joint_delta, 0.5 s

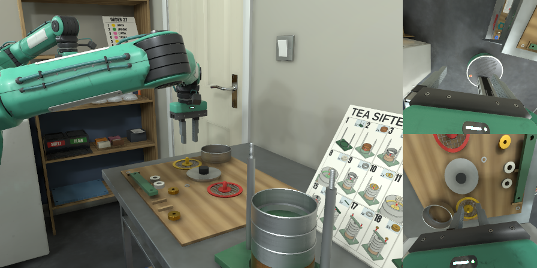R joints 103 21 -107 81 -76 80 149, 662 -76 118, 0 0 -100, -100 4 0, 30. L joints 113 69 -83 129 115 -106 64, 389 309 274, 0 0 -100, 0 -100 0, 110. Torso joints 547. Base. Camera 164 -1005 419, 49 83 -26, 86 -51 -2

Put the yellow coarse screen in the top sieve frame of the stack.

R451413496410482475479500 L500499500500501500501500 B500500500
